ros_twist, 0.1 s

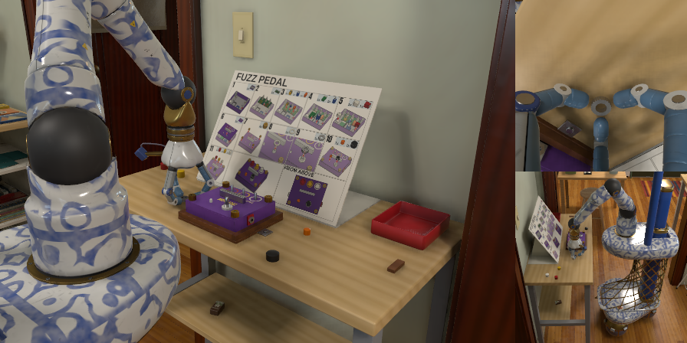R 415 167 0, 0 0 -100, 98 21 0, 32, tips 0 -24 132, 21 12 132, -21 12 132. Base. Camera -272 -591 432, 74 58 -34, 62 -78 0

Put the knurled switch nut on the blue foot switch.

twist: {linear: {x: 0.000, y: 0.000, z: 0.000}, angular: {x: 0.00, y: 0.00, z: 0.00}}
gripper: {position: 0.030}
thumb: {thumb_x: 0.000, thumb_y: 0.016, thumb_z: 0.000}
index: {index_x: -0.011, index_y: -0.005, index_z: 0.000}
middle: {middle_x: 0.016, middle_y: -0.003, middle_z: 0.000}
cmd_vel: {linear: {x: 0.000, y: 0.000}, angular: {z: 0.00}}
